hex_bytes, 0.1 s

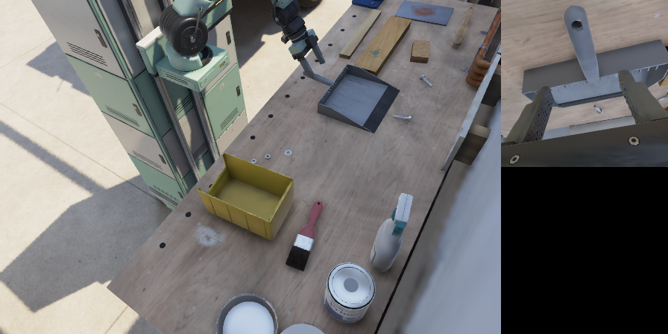R 145 843 1064, 45 84 -30, 56 0 83, 72. Camera 1824, -9 80 60, 99 11 0

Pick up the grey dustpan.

7F68168C1800800800720
